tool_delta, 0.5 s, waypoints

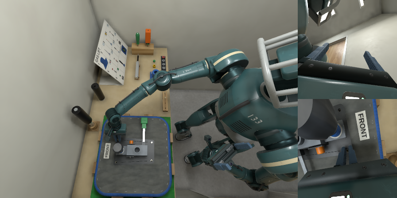R -159 864 174, 0 93 -36, -100 0 2, 10. L 332 543 53, 9 -99 -8, -81 -2 -59, 110. Base. Camera 964, 2 89 45, 100 -3 0

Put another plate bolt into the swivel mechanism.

R498500506500500500490 L500500500
